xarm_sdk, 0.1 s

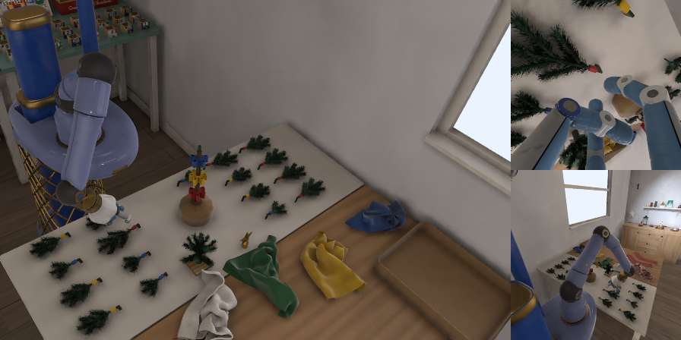R 404 -84 89, 2 53 -85, 3 85 53, 29, tips 0 29 102, 17 9 147, -17 9 147. Base. Camera 1230 -559 1211, -43 59 -68, 73 67 13
arm.set_servo_cartesian([404.3, -84.1, 89.2, 148.0, -0.1, 177.7])
arm.set_gripper_position(172)
arm.move_thumb(0.0, 28.8, 102.3)
arm.move_index(16.6, 9.4, 146.6)
arm.move_middle(-16.6, 9.4, 146.6)
base.move(0.0, 0.0, 0.0)

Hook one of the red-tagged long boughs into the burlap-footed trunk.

arm.set_servo_cartesian([406.7, -73.1, 70.9, 148.0, -0.1, 178.2])
arm.set_gripper_position(169)
arm.move_thumb(0.0, 28.2, 101.8)
arm.move_index(16.7, 9.3, 146.8)
arm.move_middle(-16.7, 9.3, 146.8)
